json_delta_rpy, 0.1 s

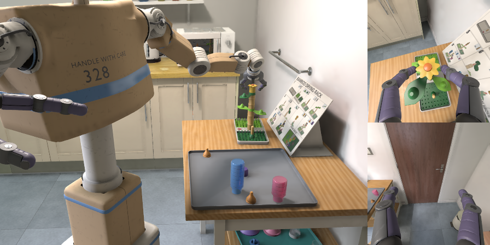R 367 -416 559, 87 40 -29, 42 -91 1, 126, tips 0 -74 146, 0 74 147. L 205 871 244, -20 63 -75, 96 28 -1, 50, tips 0 34 146, 0 -33 147. Base. Camera 682 -650 713, -46 80 -38, 87 49 -2

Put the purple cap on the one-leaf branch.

{}
